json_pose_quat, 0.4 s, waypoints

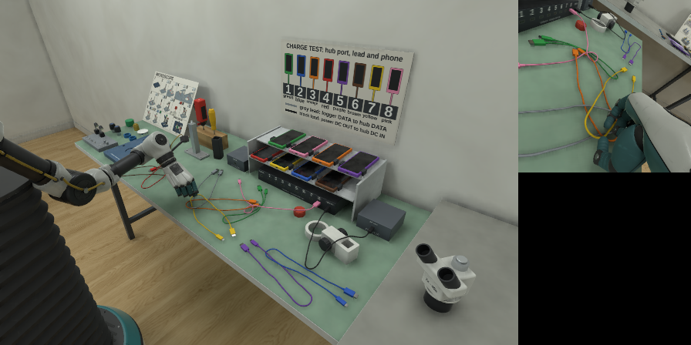R 492 -355 777, 12 -6 -99, -39 -92 0, 5, tips 17 32 107, 18 62 108, 7 43 74, -10 40 66, -22 39 59. Base. Camera -262 -978 1442, 78 35 -52, 39 -92 -4
{"arm": {"position": [0.492, -0.355, 0.777], "rotation": [0.015, 0.978, -0.199, 0.066], "gripper": 0.005, "thumb": [0.017, 0.032, 0.107], "index": [0.018, 0.062, 0.108], "middle": [0.007, 0.043, 0.074], "ring": [-0.010, 0.040, 0.066], "little": [-0.022, 0.039, 0.059]}, "base": [0.000, 0.000, 0.000]}

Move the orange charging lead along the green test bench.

{"arm": {"position": [0.500, -0.358, 0.750], "rotation": [0.016, 0.975, -0.212, 0.069], "thumb": [0.017, 0.031, 0.107], "little": [-0.021, 0.040, 0.059]}}
